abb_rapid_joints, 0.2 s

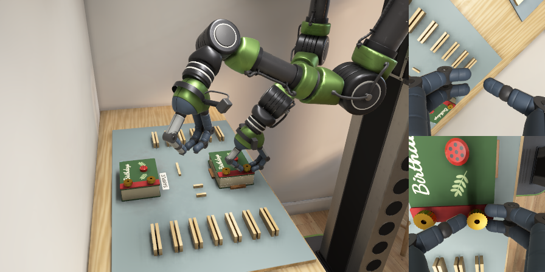R joints -47 -4 88 148 58 55, 388 30 880, -1 -1 -100, -100 -4 1, 22, tips 0 -21 129, 12 18 130, -12 18 130. L joints -5 15 101 143 77 39, 617 267 1112, 12 18 -98, 75 63 21, 16, tips 0 17 129, 12 -16 131, -12 -16 131. Torso joints 816. Base. Camera 726 867 1484, -21 -85 -48, -97 23 1
T_ROB_R: MoveAbsJ [-46.5,-4.1,87.5,147.8,57.8,55.2], vmax, fine, tool0;
T_ROB_R: g_MoveTo 21.6;
T_ROB_R: Set_thumb [0.0,-20.5,128.9];
T_ROB_R: Set_index [11.5,18.2,130.0];
T_ROB_R: Set_middle [-11.5,18.2,130.2];
T_ROB_L: MoveAbsJ [-4.9,14.6,100.7,143.0,77.5,39.3], vmax, fine, tool0;
T_ROB_L: g_MoveTo 15.6;
T_ROB_L: Set_thumb [0.0,17.0,129.1];
T_ROB_L: Set_index [11.5,-15.6,130.5];
T_ROB_L: Set_middle [-11.5,-15.9,130.5];
Set_torso [816.2];
Set_base [0.0,0.0,0.0];

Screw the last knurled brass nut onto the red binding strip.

T_ROB_R: MoveAbsJ [-44.1,-6.0,89.4,156.4,49.4,37.8], vmax, fine, tool0;
T_ROB_R: g_MoveTo 18.6;
T_ROB_R: Set_thumb [0.0,-20.4,128.8];
T_ROB_R: Set_index [11.5,14.2,131.0];
T_ROB_R: Set_middle [-11.5,14.2,131.2];
T_ROB_L: MoveAbsJ [-4.9,14.6,100.6,143.0,77.4,39.3], vmax, fine, tool0;
T_ROB_L: g_MoveTo 15.4;
T_ROB_L: Set_thumb [0.0,16.2,128.9];
T_ROB_L: Set_index [11.5,-15.4,130.3];
T_ROB_L: Set_middle [-11.5,-16.0,130.4];
Set_base [0.1,0.1,0.0];
